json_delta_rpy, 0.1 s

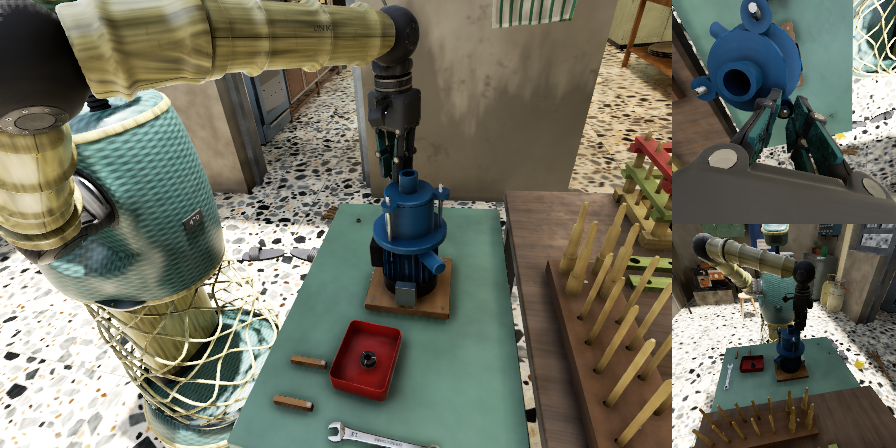R 678 125 266, 0 0 -100, -93 37 0, 18. Camera 891 -493 597, -42 71 -57, 89 43 -13

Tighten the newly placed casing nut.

{"arm": {"rotation": {"roll": 0.0, "pitch": 0.0, "yaw": 11.8}}}
